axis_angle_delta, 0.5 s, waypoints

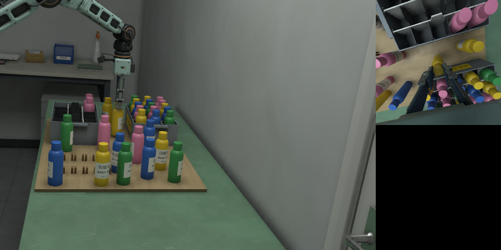R 594 237 157, 0 1 -100, -1 100 1, 27. Base. Camera 425 -1547 609, 24 93 -28, 97 -22 11

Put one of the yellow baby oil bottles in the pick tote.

position: -2.7 0.7 10.1; gripper: 0.0
base: 0.0 0.0 0.0
